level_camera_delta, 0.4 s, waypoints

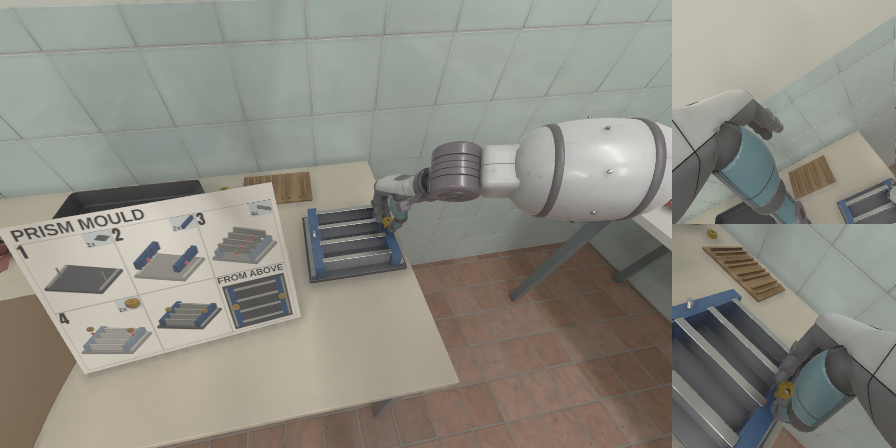R 129 501 449, -1 100 -1, -44 1 90, 20, tips 20 35 153, 30 75 155, 5 76 154. L -36 -12 464, 0 100 0, 20 0 -98, 119, tips 22 14 152, 30 -130 154, 6 -130 154. Base. Head -11 49. Camera 576, 0 75 66, 100 0 0

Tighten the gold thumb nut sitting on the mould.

R500500501500561498485t506526492i500483494m501492497 L500500499 B500500500 E500500
